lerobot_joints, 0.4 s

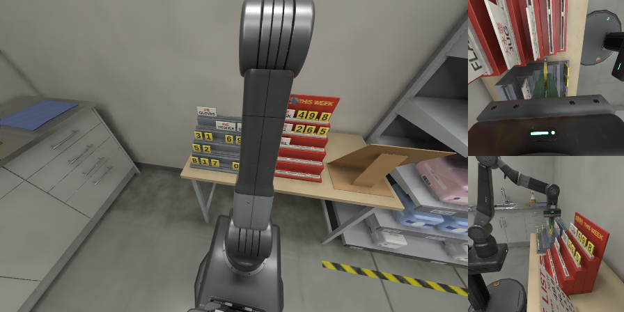R joints -4 27 82 0 71 93, 539 -34 255, 0 1 -100, -100 -1 0, 4. Torso joints 460. Base. Camera -90 14 702, 67 12 -73, 18 -98 0
{"j1.pos": -3.6, "j2.pos": 27.2, "j3.pos": 82.2, "j4.pos": 0.4, "j5.pos": 70.8, "j6.pos": 93.0, "grip.pos": 3, "t1.pos": 460.2, "forward.pos": 0.0, "left.pos": 0.0, "turn_left.pos": 0.0}

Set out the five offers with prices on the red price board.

{"j1.pos": 7.6, "j2.pos": 30.6, "j3.pos": 76.0, "j4.pos": 0.1, "j5.pos": 73.6, "j6.pos": 82.0, "grip.pos": 0, "t1.pos": 460.2, "forward.pos": 0.0, "left.pos": 0.0, "turn_left.pos": 0.0}
